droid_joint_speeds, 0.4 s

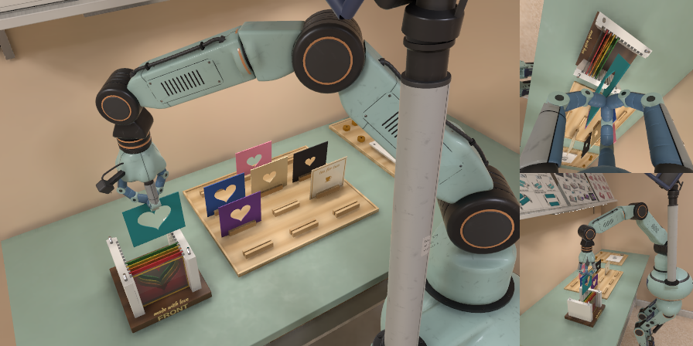R joints -52 35 71 -9 68 56, 374 463 262, 4 -1 -100, 100 -1 4, 0, tips 0 -9 132, 6 4 132, -6 4 132. Torso joints 273. Base. Camera -340 584 876, 69 -37 -62, -49 -87 -4

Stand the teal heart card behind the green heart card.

[-0.05, 0.15, -0.28, -0.01, 0.13, 0.04, 1.00, 0.000, 0.000, 0.000, 0.000, 0.000, 0.000, 0.000, 0.000, 0.000, 0.000, 0.000, 0.000, 0.000]
